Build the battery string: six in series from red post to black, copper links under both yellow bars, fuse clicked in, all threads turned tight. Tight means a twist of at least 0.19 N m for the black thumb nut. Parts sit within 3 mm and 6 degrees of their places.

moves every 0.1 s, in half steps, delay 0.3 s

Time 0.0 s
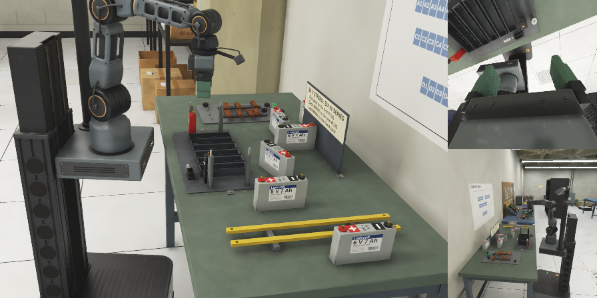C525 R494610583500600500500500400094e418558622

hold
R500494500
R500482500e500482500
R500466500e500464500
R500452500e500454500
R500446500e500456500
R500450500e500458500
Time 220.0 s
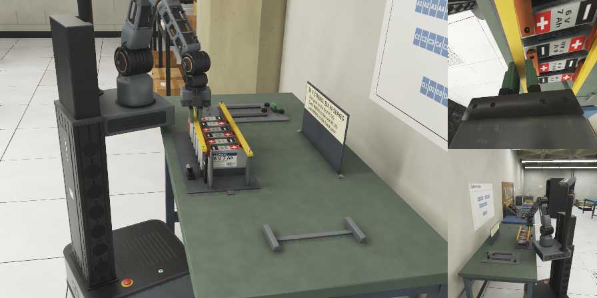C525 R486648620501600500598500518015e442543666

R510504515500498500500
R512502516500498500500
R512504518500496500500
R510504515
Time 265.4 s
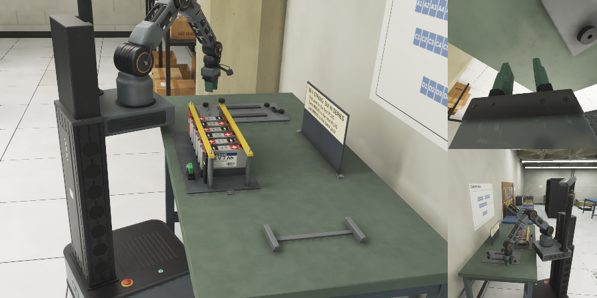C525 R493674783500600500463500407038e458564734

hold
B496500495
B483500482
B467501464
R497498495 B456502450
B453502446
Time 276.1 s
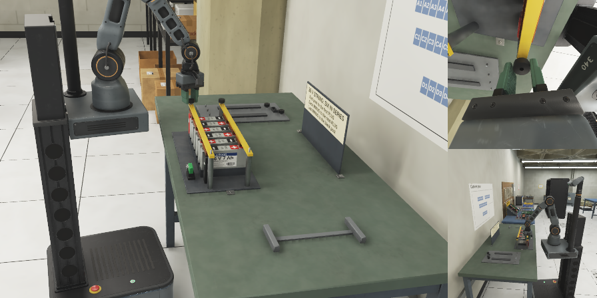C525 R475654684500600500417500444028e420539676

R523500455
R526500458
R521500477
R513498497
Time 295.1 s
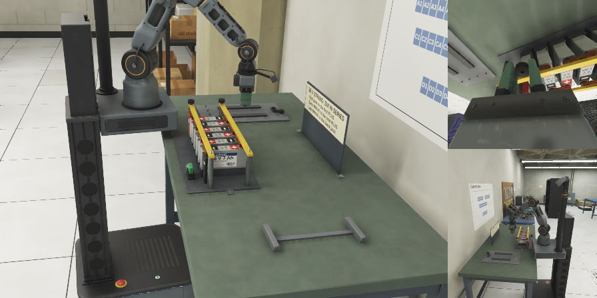C525 R527646660500600501504501400024e461544674

R469494396500476500500
R467494395500478500500
R467494395498478499500
R469494394498476499500
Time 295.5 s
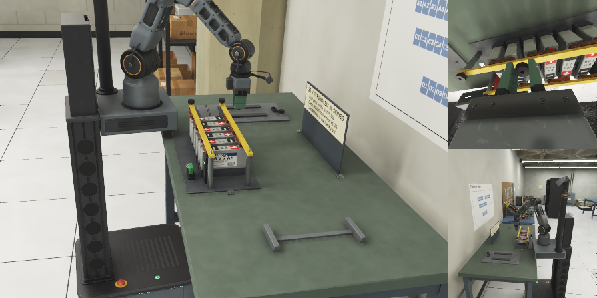C525 R521643639500600501521501402024e458544667

R469496396499476502500
R468496393499476502500
R469496396498476499500
R469496396498476499500
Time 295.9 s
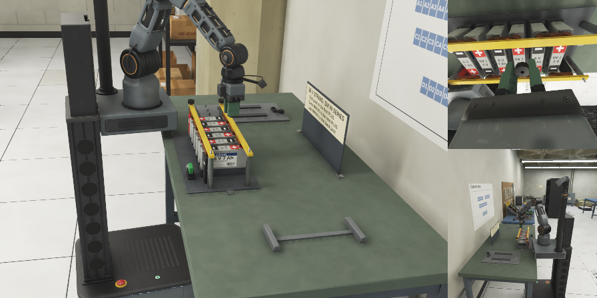C525 R513641614500600501539501408024e457546659

R467496395500478500500
R468500398500478500500
R471510409498480499500
R476520423498482499500
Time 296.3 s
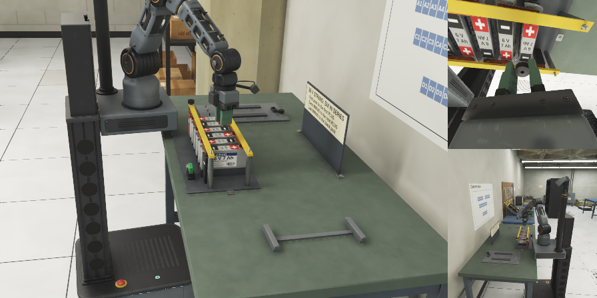C525 R508641594500600500553500415024e458551648

R483526443498486499500
R489528464500492500500
R497522482
R500512494
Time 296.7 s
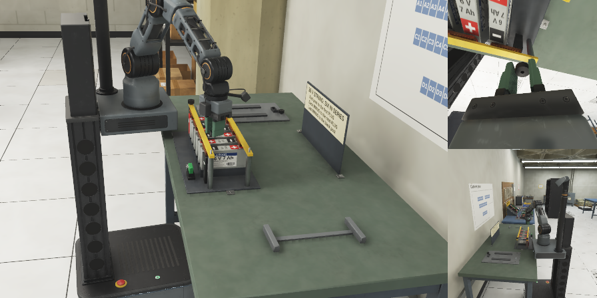C525 R502643576501600501565500424024e458558638

R501504498
hold
R500500500
hold
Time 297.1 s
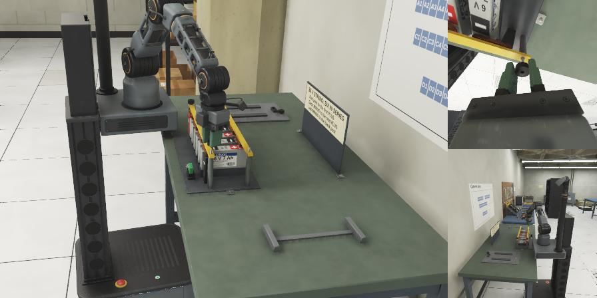C525 R501647572500600501566500425024e459560636

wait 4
R502500501
hold
hold
hold
R498502499
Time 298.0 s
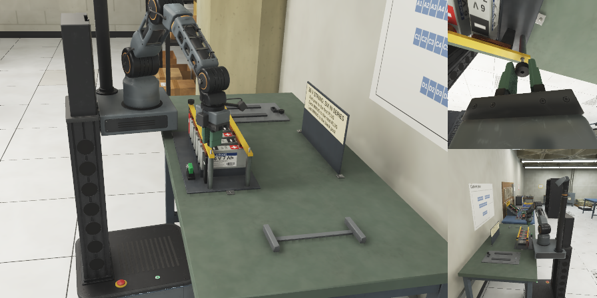C525 R501647572500600501566500425024e459560636

R498504499498498501500
R498508499
R500512500
R500514500
R500514500
R500512500
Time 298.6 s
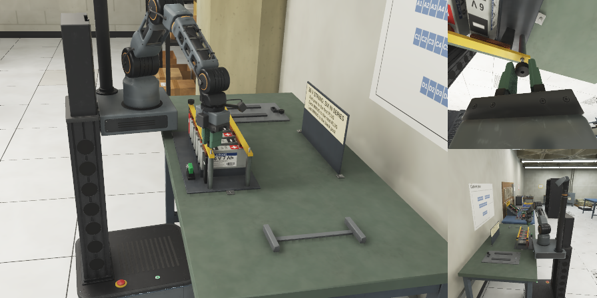C525 R501649572500600499567500426024e459560635

R500510500
R500506500
R500504500
hold
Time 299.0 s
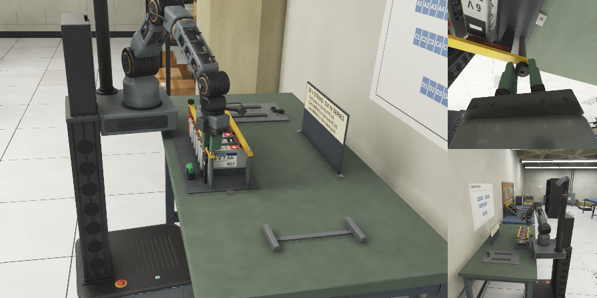C525 R501651572500600499567500426024e460561635

hold
hold
R500502500500522500500
R500502500500548500500
R502502501500576500500
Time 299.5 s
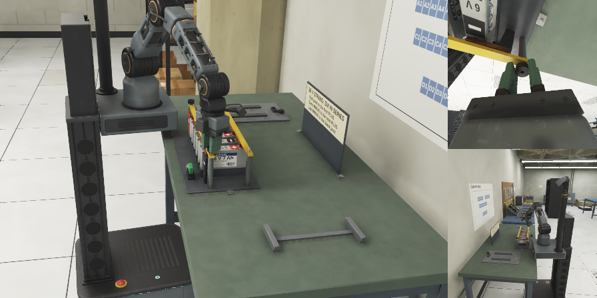C525 R501652572500600499567500426023e460561634

R502502501500598500500
R502502501501608498500
R502502501501610498500
R500502500500610500500
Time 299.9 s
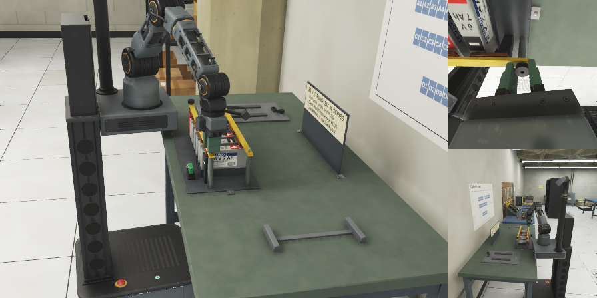C525 R501652572500600500523500403023e460561634

R500502500498610499500
R500502500498610499500
R500502500500608500500
R500502500500606500500
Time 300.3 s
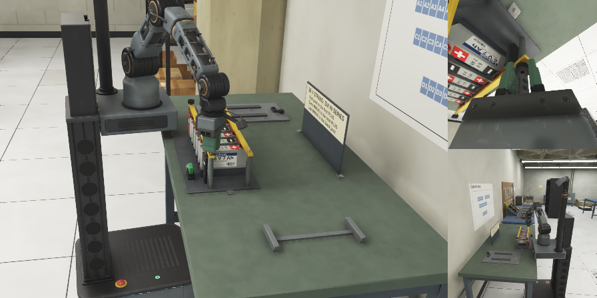C525 R501652572500600500446500416023e460561634

R500502500498608499500
R500502500498610499500
R500502500500604500510
R500502500500586500505
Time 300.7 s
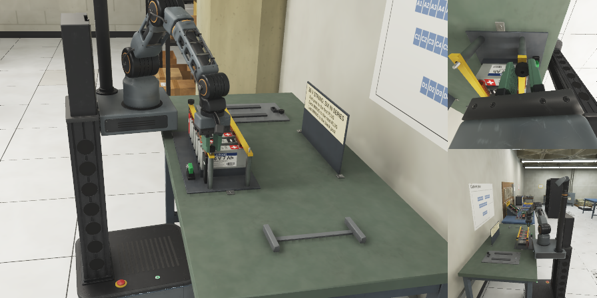C525 R501652572500600499401500489023e460562634

R502502501500562500500
R502502501500534500500
hold
hold
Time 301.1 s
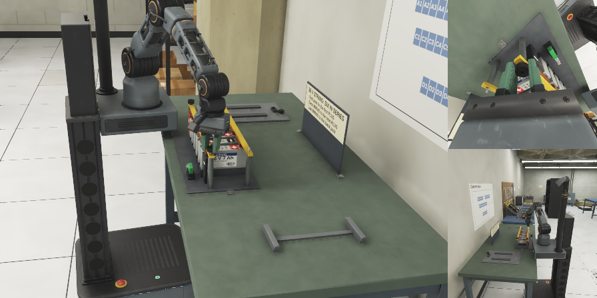C525 R501652572500600500410500543033e460562634

hold
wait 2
R505502497
R511506497
R517508515
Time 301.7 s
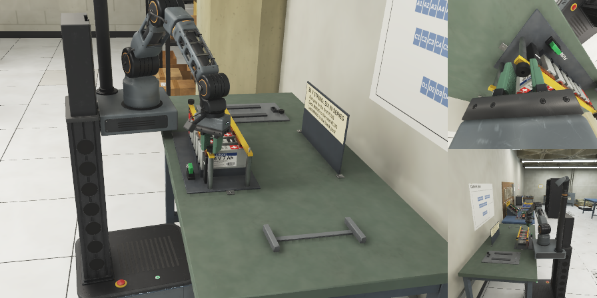C525 R501652572500600500411500545028e460562634

R519508530
R512508530
R500508516
R482504491
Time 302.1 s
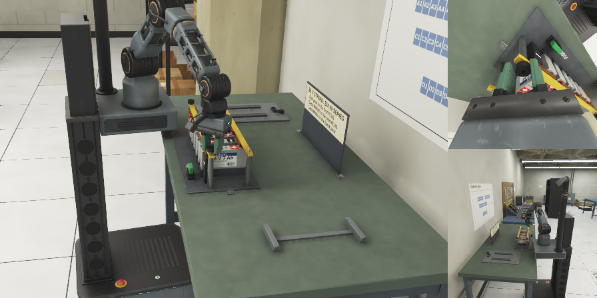C525 R503653574499600500411499545029e461561635

R473500470
R473500457
R475500456
R488500468
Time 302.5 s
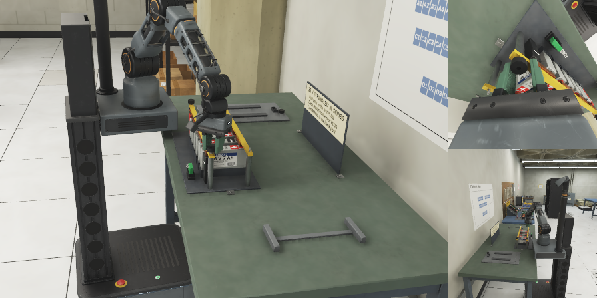C525 R501654574500600500411500545028e460561635

R504500487
R520498510
R529500531
R530500542
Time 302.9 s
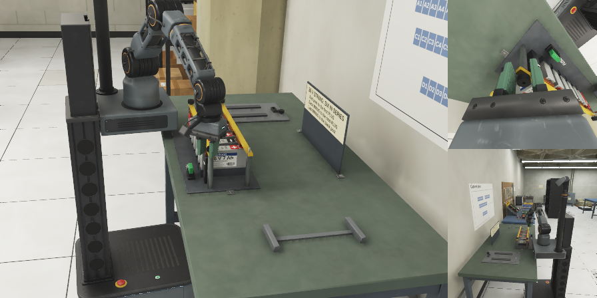C525 R499654567500600500411500545029e460564631

R529500545
R514498533
R500498516
R482500491
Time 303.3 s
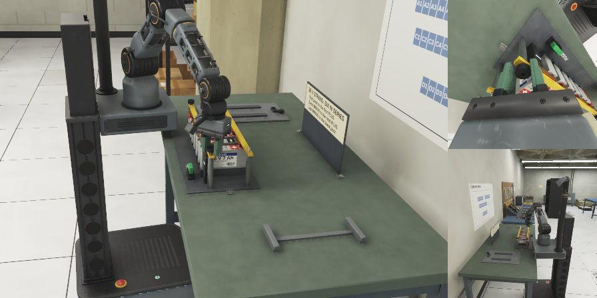C525 R503654575499600500411499545029e461562635

R471500469
R471500455
R475500456
R490500468
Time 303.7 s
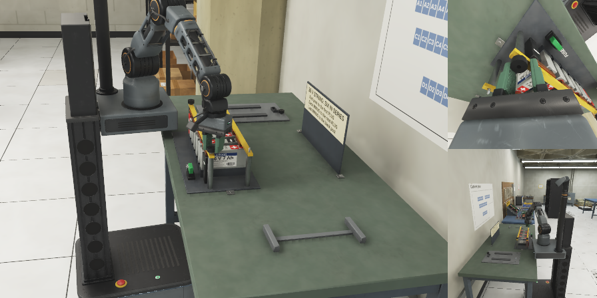C525 R501654574500600500411500545029e460561635

R506500487
R520500510
R527500530
R530500542
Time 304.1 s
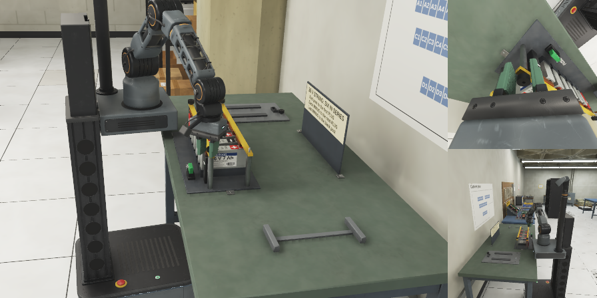C525 R499654567500600500411500545028e460564631

R529500545
R514500533
R500498516
R482498491
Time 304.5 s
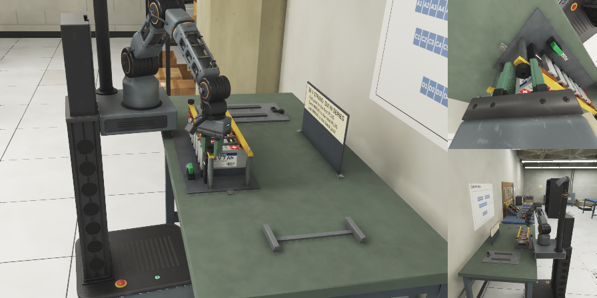C525 R503654575499600500411499545029e461562635

R471500469
R471502456
R475500456
R490500468
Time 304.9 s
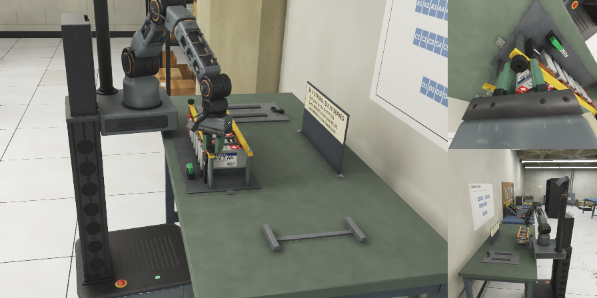C525 R501654574500600500411500545029e460561635

R506500485
R522500510
R527500530
R529500544
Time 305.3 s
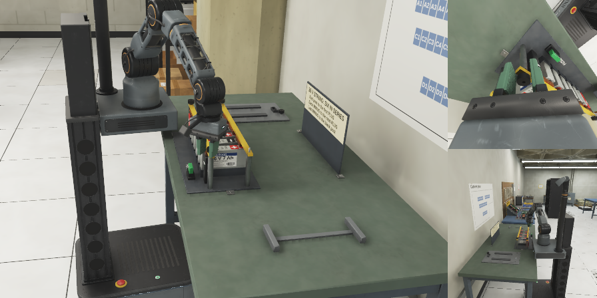C525 R499654567500600500411500545028e460564631

R529500545
R514500533
R500500516
R482498491
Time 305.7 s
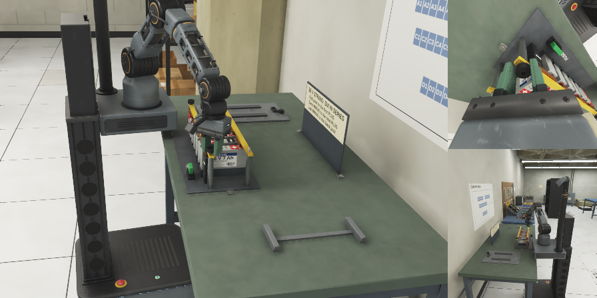C525 R503654575499600500411499545029e461562635

R471500469
R471500456
R475500456
R490500468
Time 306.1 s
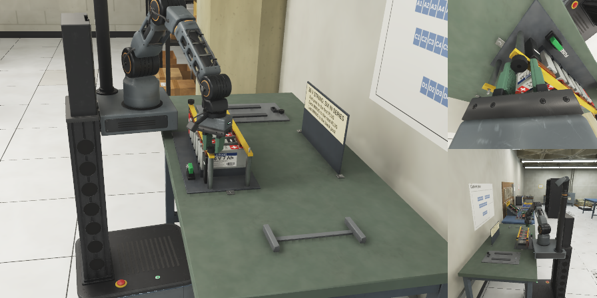C525 R501654574500600500411500545029e460561635

R506498485
R520500512
R527500530
R532500542
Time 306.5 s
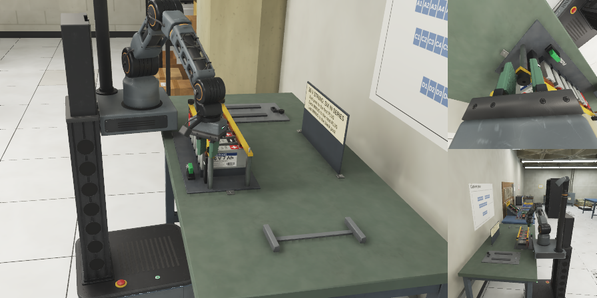C525 R499654567500600500411500545029e460564631

R527500545
R514500533
R500500516
R484498491
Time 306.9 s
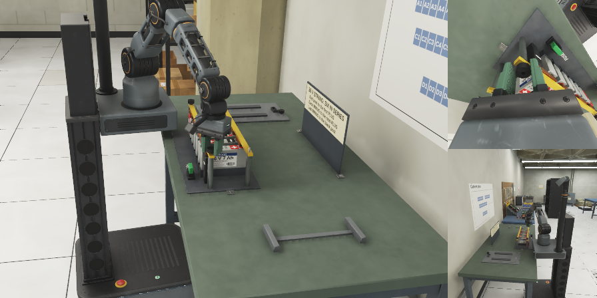C525 R503654575499600500411499545029e461562635

R473500470
R471500456
R475500456
R490500468
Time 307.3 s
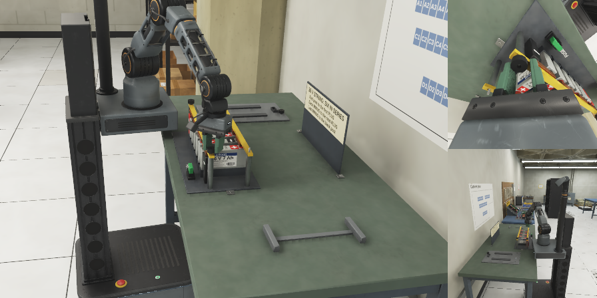C525 R501654573500600500411500545028e460561635

R506498487
R520500512
R527500530
R532500542
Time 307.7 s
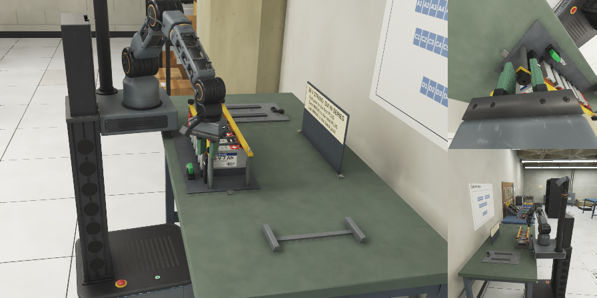C525 R499654567500600500411500545029e460564631

R530500548
R517500536
R501500519
R484498491
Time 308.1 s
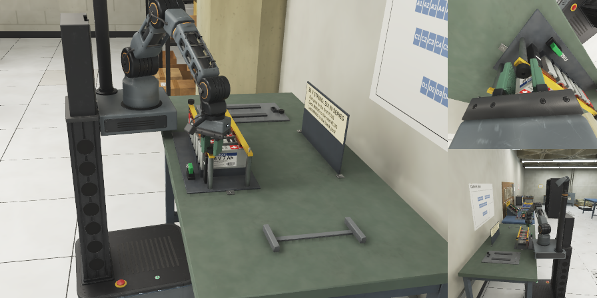C525 R502654574499600500411500545029e461562635

R475498472501500498472
R483500472
R497502482
R500500492499502502500
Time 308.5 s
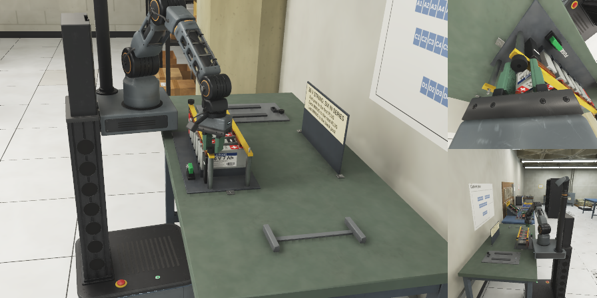C525 R502654574500600500410500544029e460561635

hold
hold
hold
hold
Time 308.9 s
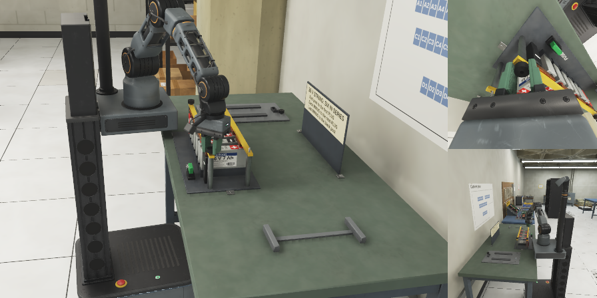C525 R501654573500600500410500544024e460562634

R498500493498522501500
R498500493498546501500
R498500493498574501500
R498500493498596499500
R495500495498606499500
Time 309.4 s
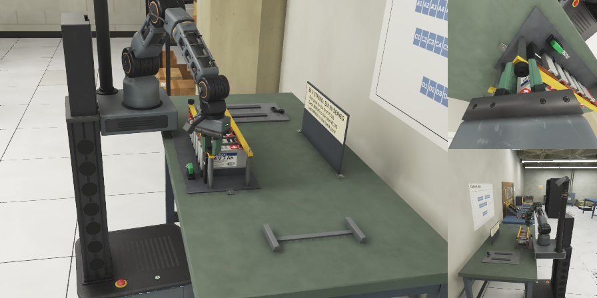C525 R501654573500600500418500557024e460562634

R497500497500608500500
R500500500500608500500
R502500501498602499500
R502500501498584499500
